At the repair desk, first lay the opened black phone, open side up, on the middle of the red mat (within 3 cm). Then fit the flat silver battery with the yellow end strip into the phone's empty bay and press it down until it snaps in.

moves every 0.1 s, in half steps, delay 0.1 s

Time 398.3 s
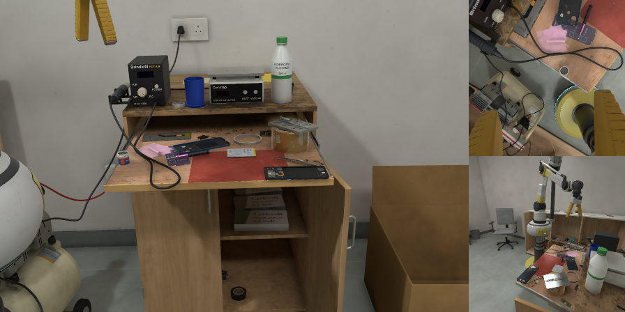C521 R412536545500600500571500430111e380430450

hold
R510506501
R526514500500502500500
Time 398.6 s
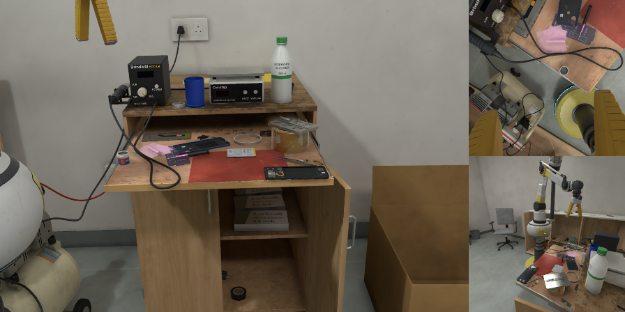C521 R412536545500600500571500430111e380430450

R550526501500508500500
R570538500500516500500
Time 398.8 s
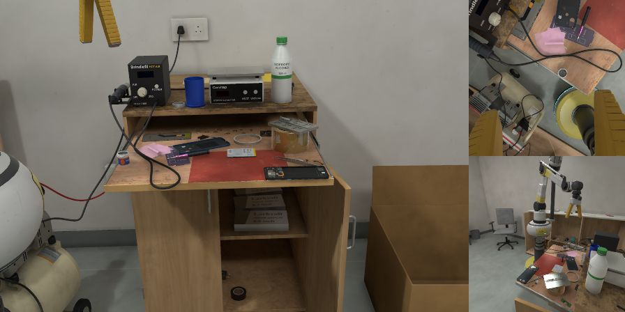C521 R415538545500600500571500429111e381430451

R586546501500522500500
R592548502500524500462
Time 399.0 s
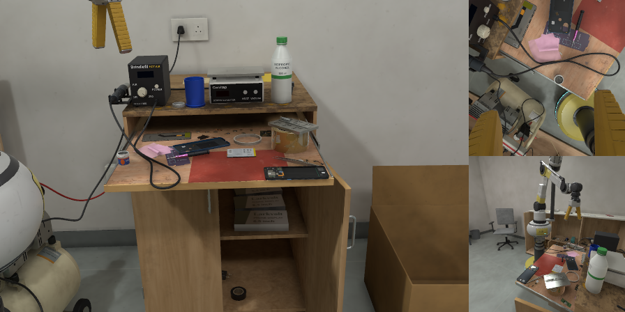C521 R421542545500600500567500426111e384431455

R592548500500526498500
R594550500500526498500
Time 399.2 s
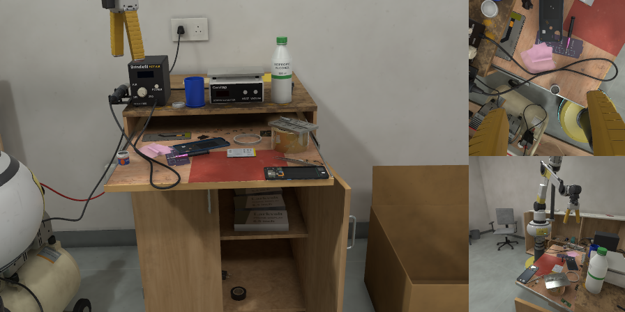C521 R433548546499600500559501419085e388433459

R594550500500526498500
R594550502500528498500
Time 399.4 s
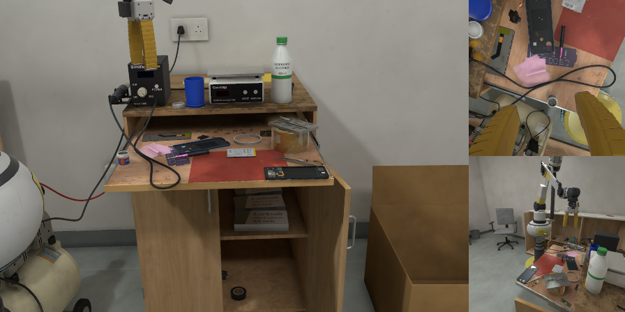C521 R443553546499600500551501414073e393436464

R596550500500528498500
R596550500500528498500
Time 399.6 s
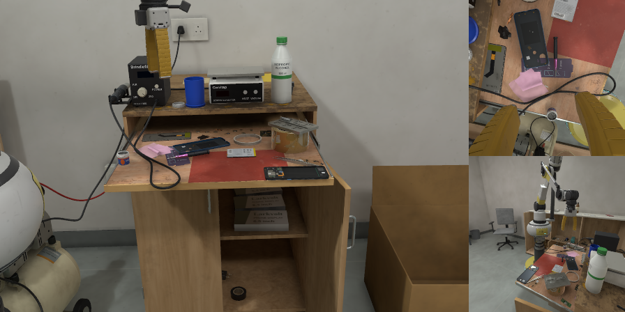C521 R453559546499600500541500409073e399439468

R594550500498526498500
R594550502498526498500
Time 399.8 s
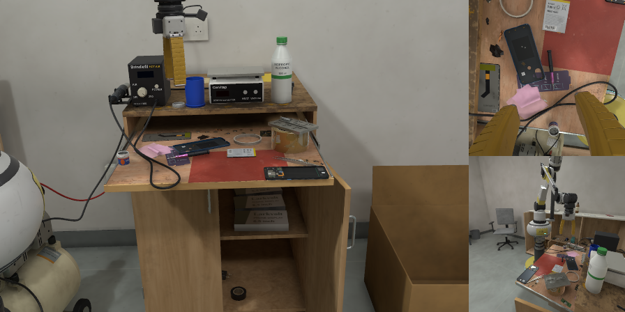C521 R463564546499600500532500405073e405443472

R590552501500526498500
R588556501502528498500
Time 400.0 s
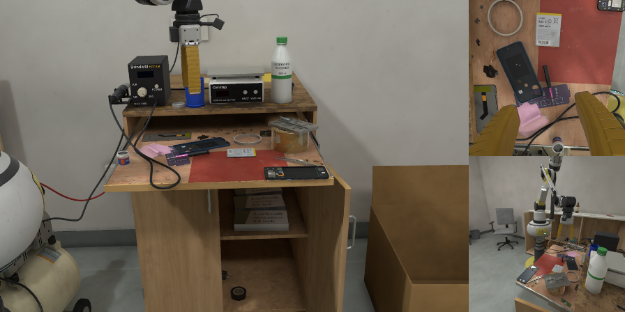C521 R473569546499600499523500403073e412449476

R586564499500528498500
R582570501500526498500
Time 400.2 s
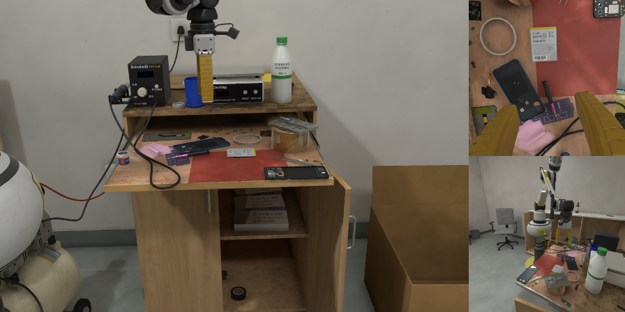C521 R482576546499600500513500401073e418454478

R574576500500520498500
R564582500500512498500
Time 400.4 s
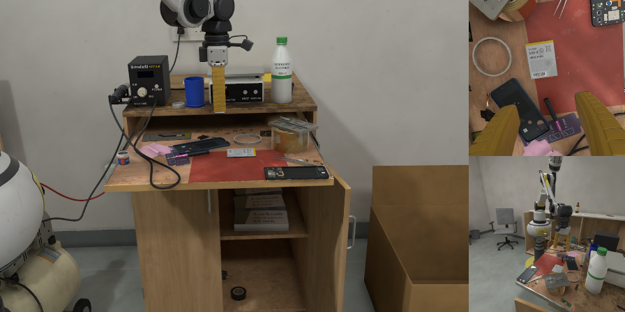C521 R491583546500600500504500400073e424461481

R550584501
R538584500
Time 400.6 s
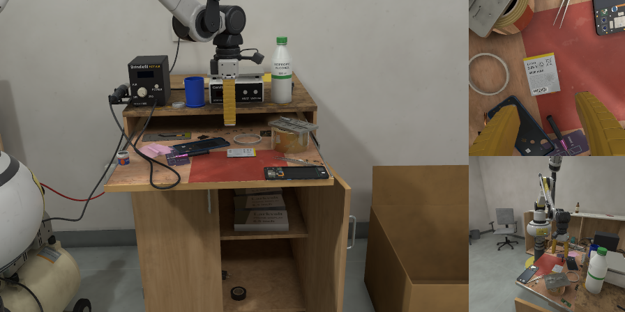C521 R497592546500600499500499400073e430469484

R526570500
R516550499
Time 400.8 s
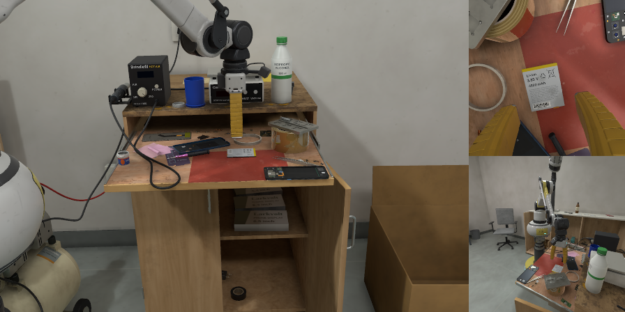C521 R500601546500600499500499400073e434476486

R510528501
hold
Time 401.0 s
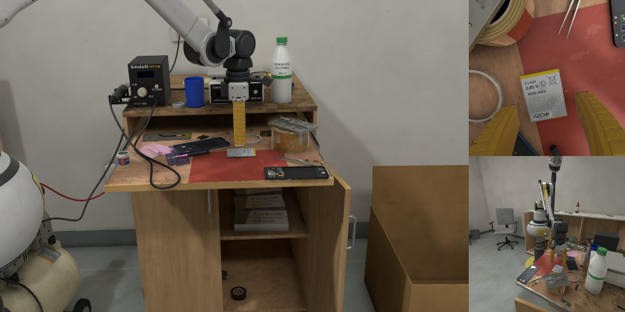C521 R502605546500600500501500400073e436481487

hold
hold
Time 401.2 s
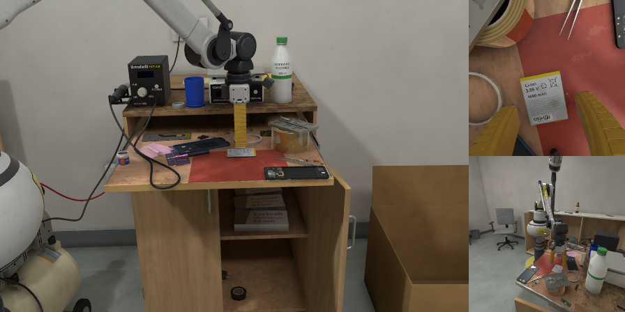C521 R502606546500600500501500400073e437482487

hold
R500514502
R502528504
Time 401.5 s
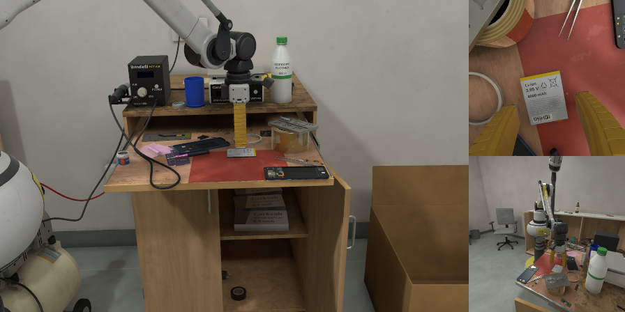C521 R502606546500600500501500400073e437482487

R502536504
R502536504
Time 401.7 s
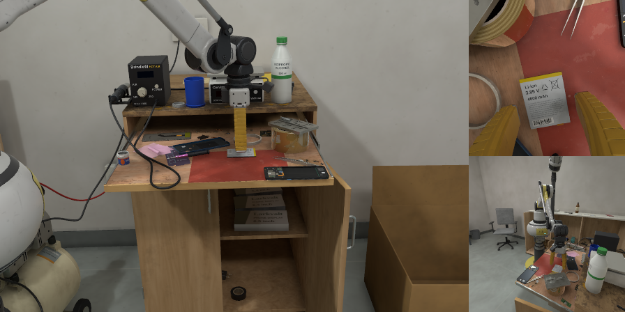C521 R502610546500600500501500400073e437484488

R500528502
R500520500
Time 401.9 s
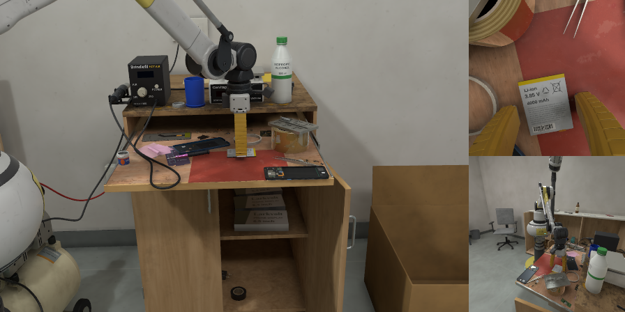C521 R502613547500600500501500400073e438487489

R500510500
hold
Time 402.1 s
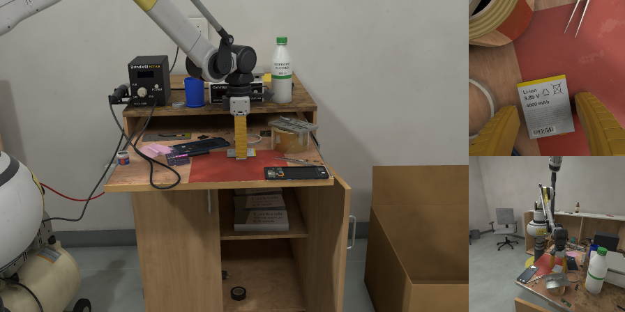C521 R502615547500600499501499400073e439488489

hold
R500500500502500500488
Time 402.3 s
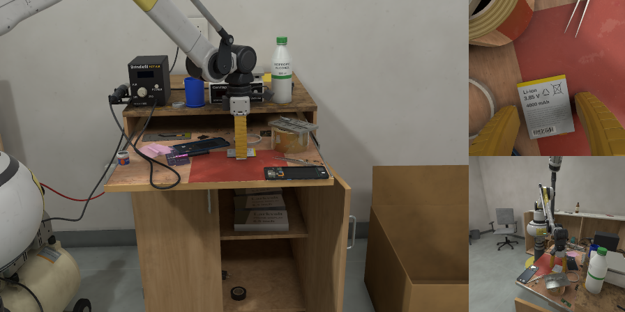C521 R502615547500600499501499400073e439489489

R500496498
R501496488
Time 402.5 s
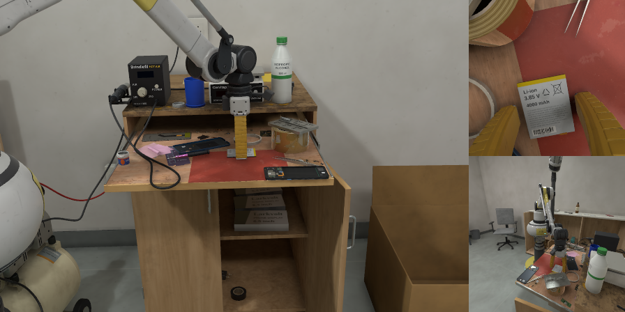C521 R502614547500600499501499400073e439488489

R501496476
R500498460
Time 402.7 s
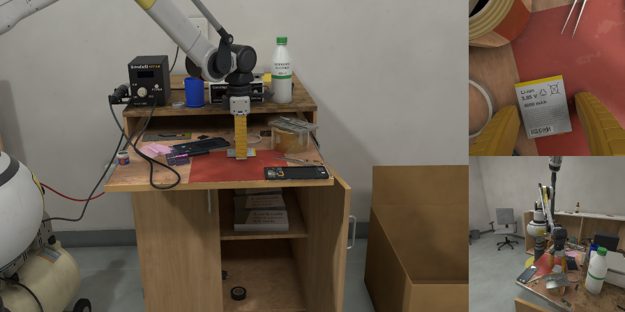C521 R503614545500600500501500400069e439487489

R499500446
R500500434
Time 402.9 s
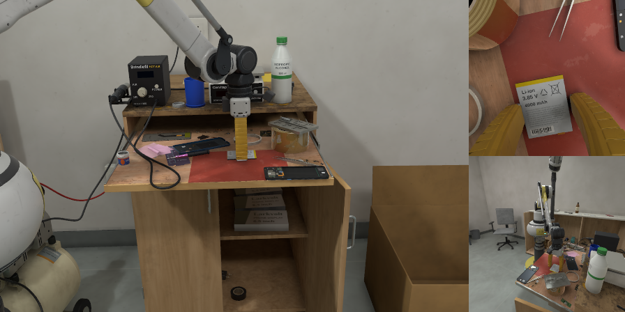C521 R503614542501600500501500400062e439485487

R502500428
R500500428
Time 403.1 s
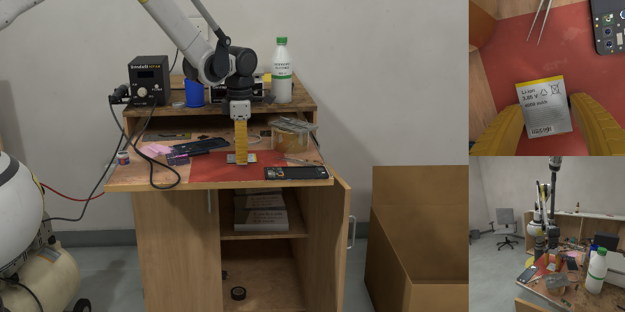C521 R503614533501600501501501400062e440483484

R500500428
R500500426
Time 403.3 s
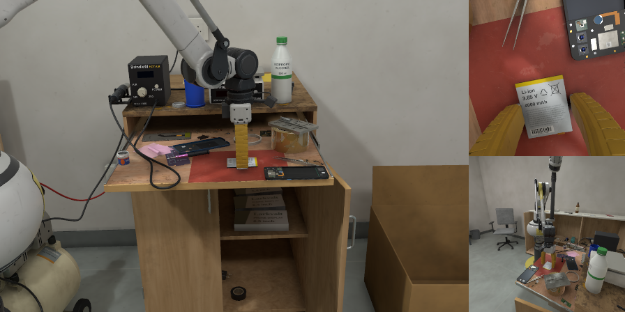C521 R503614526501600501501501400062e441480481

R500500428
R502500434
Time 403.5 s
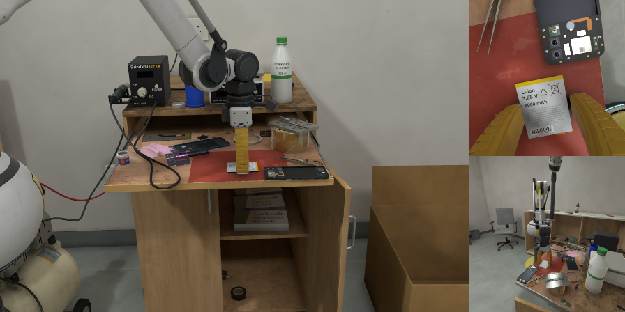C521 R503614518501600501501501400062e442478477

R502502438
R501502446
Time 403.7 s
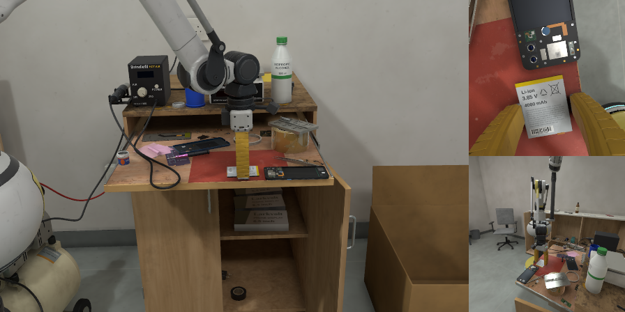C521 R503614511501600501501501400062e443476474

R501500454
R500502470
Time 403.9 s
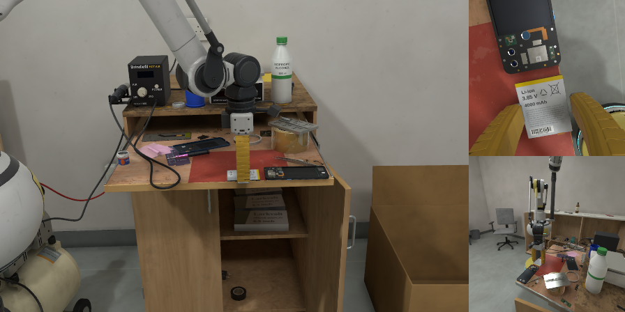C521 R503614506500600501501501400062e444474471

R499502480
R501500488
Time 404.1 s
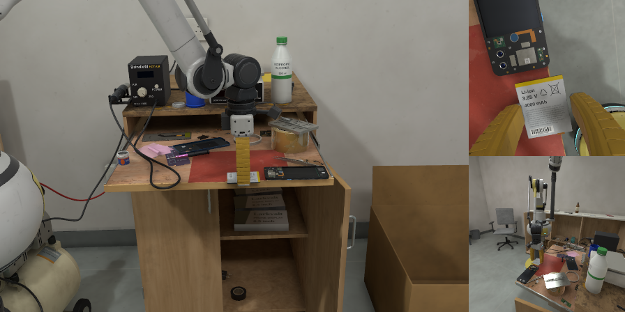C521 R503614503500600501501501400062e444474470

hold
hold
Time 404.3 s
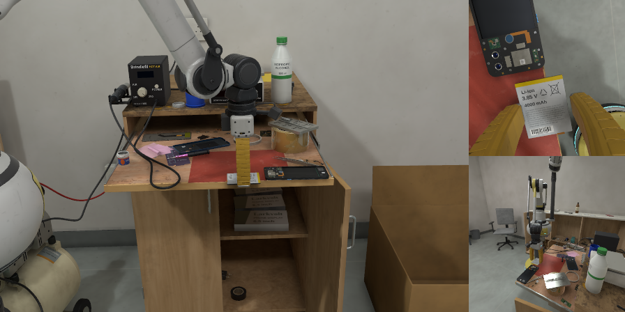C521 R503614502500600501501501400062e444473469

hold
R500482502500498500517
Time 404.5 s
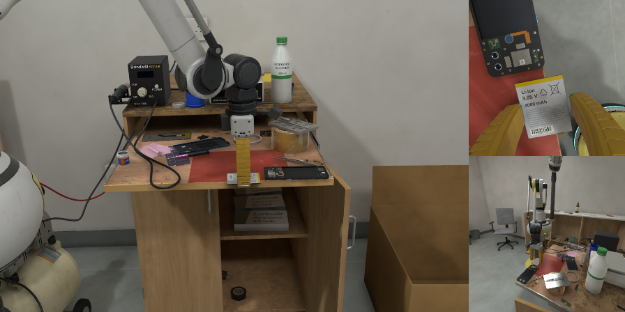C521 R503614502500600500501500400062e444473469

R508464502
R534456506
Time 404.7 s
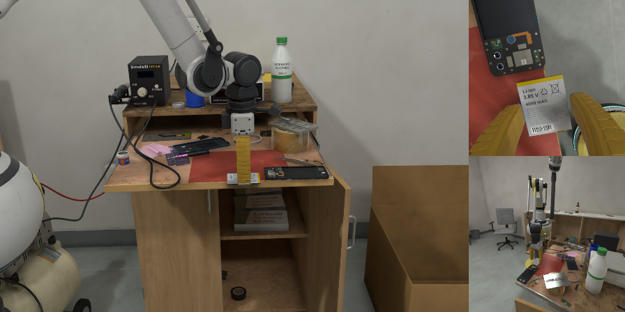C521 R503611502500600500501500400062e444472469

R566464510
R591482515500502500500
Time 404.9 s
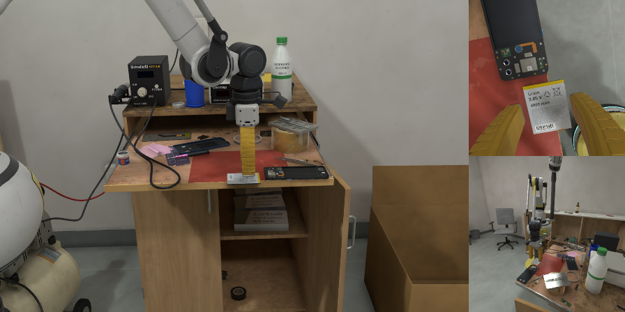C521 R506608502500600500502500400062e443470468

R603494518500502500500
R601502518
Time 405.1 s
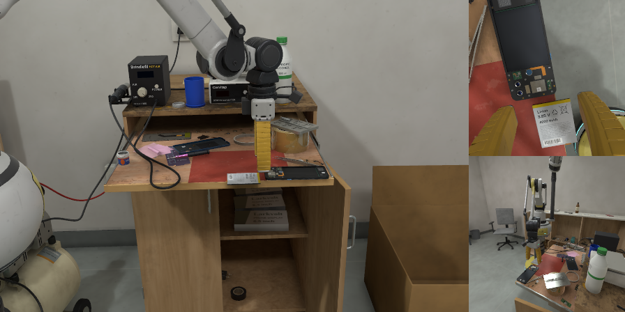C521 R517605504499600500501500400079e445473467

R589504517
R567504512
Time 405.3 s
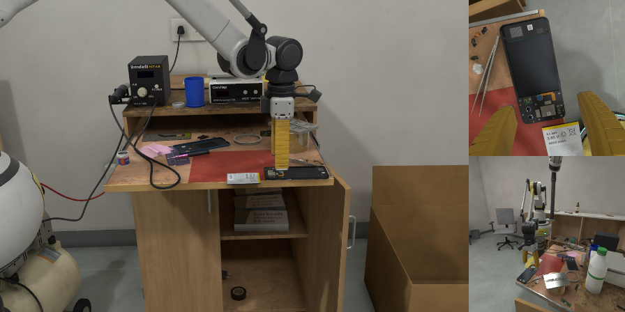C521 R528605506499600500501500400079e449479468

R546504507
R526502504
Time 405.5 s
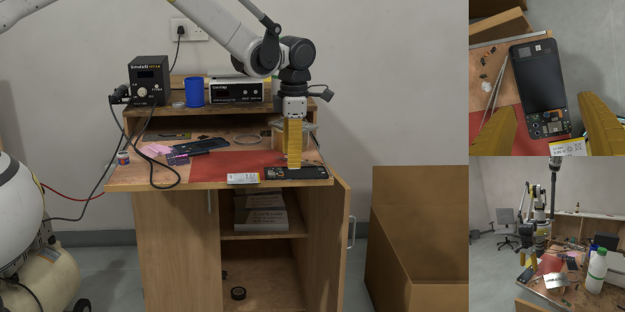C521 R534606507499600500501500400079e451485468

hold
hold
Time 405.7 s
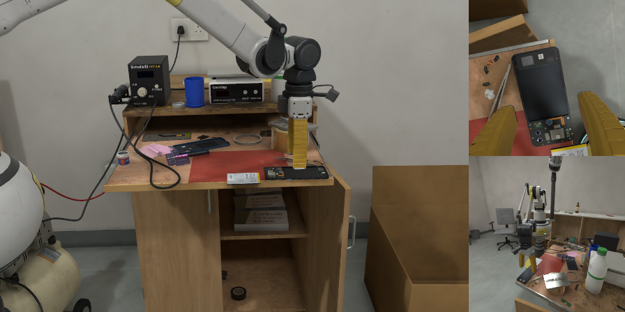C521 R536606508499600500501500400079e453487468

hold
R502516502
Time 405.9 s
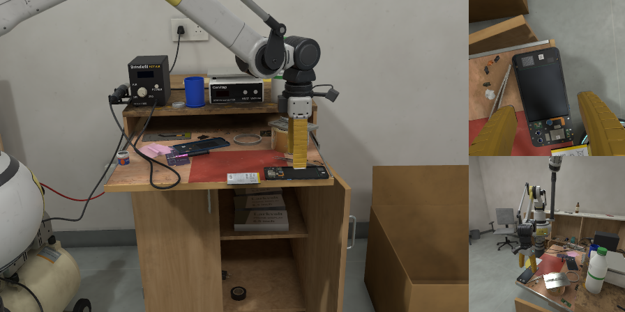C521 R536606508500600500501500400079e452487468

R504530504
R504538504
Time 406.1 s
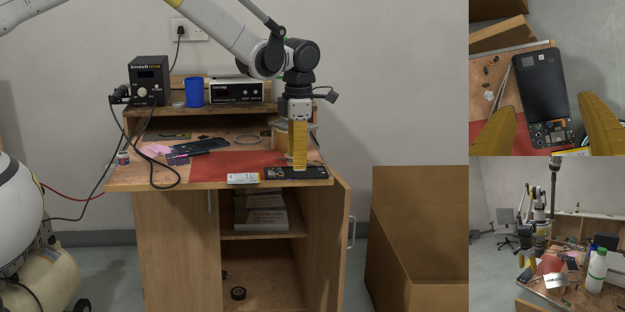C521 R536608508500600500501500400079e453488468

R502536502
R500528500
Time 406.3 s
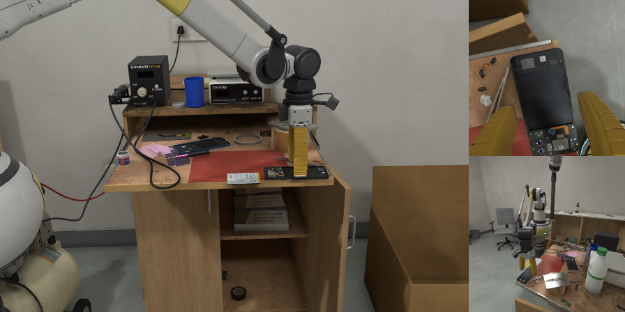C521 R537612508500600500501500400079e454491469

R500520500
hold
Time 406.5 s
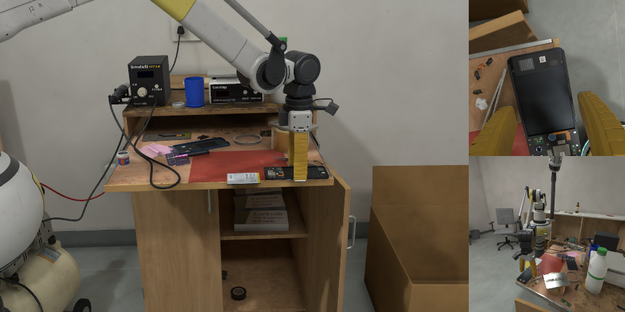C521 R537615508500600500501500400079e454494469

R500504500
R500504500498500500483
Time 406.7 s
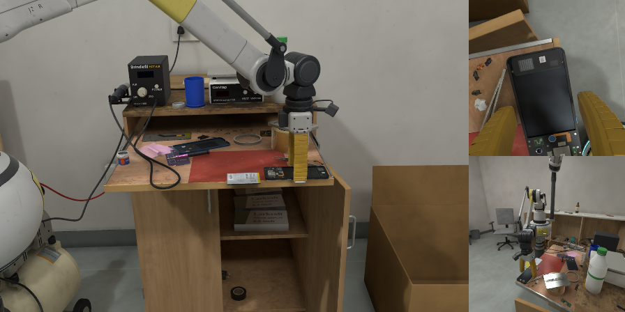C521 R537615509500600501501501400079e455494469

hold
hold
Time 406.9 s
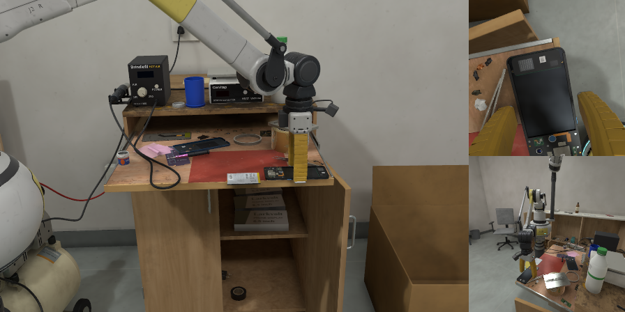C521 R537615509500600501501501400079e455494469

hold
hold
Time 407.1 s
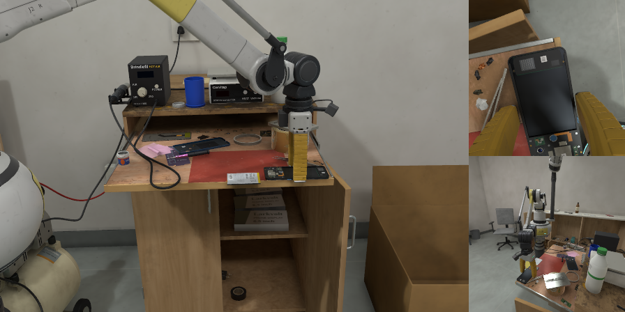C521 R536615509500600501500501400069e454494469

R500506496
hold
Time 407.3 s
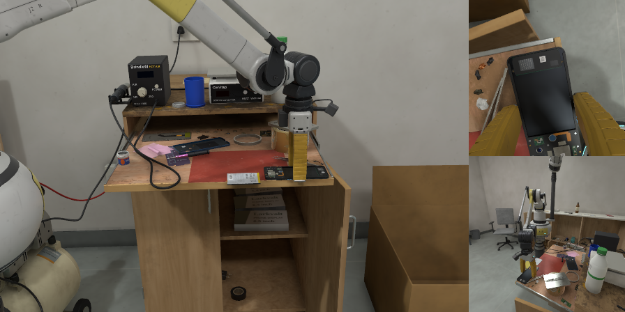C521 R536615509500600501500501400068e454494469

hold
R500496496
R498484498
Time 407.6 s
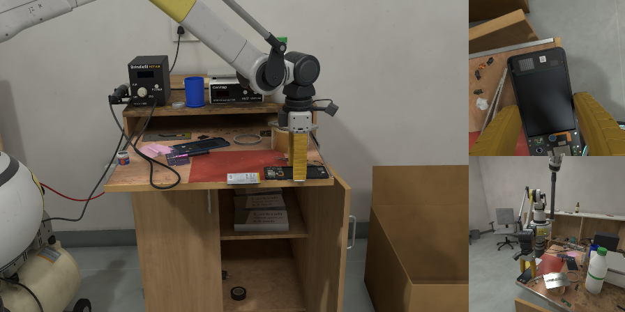C521 R536615509500600501500501400068e454494469

R494468508
R487458519
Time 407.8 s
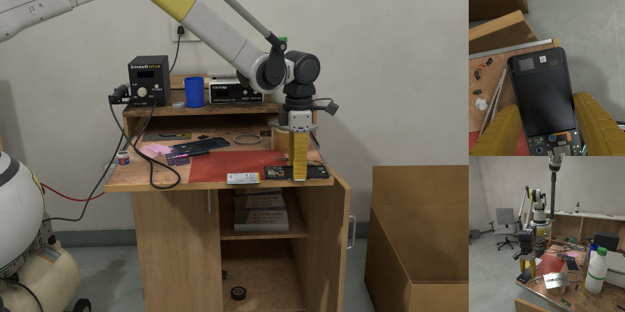C521 R536613509500600500501500400068e454493469

R473468542
R456486563
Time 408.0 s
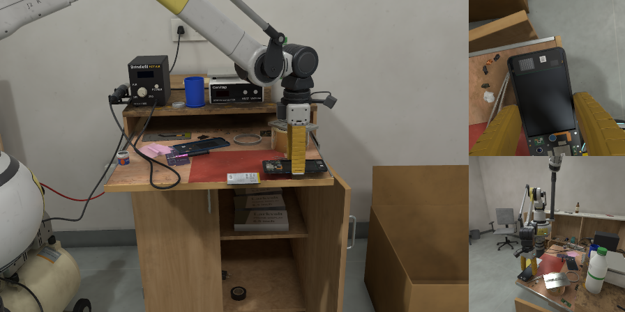C521 R535609510500600500501500400068e453490470

R436498564
R421502549
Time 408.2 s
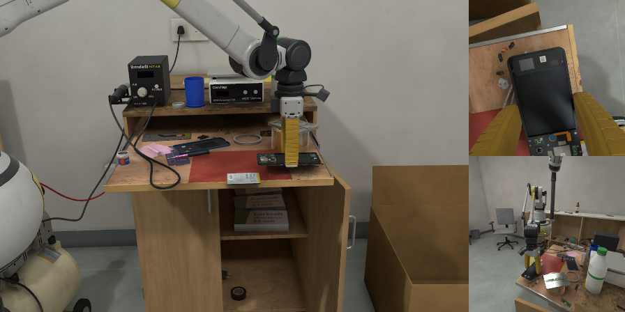C521 R531607517500600500501500400068e450488473

R410502531
R409504519
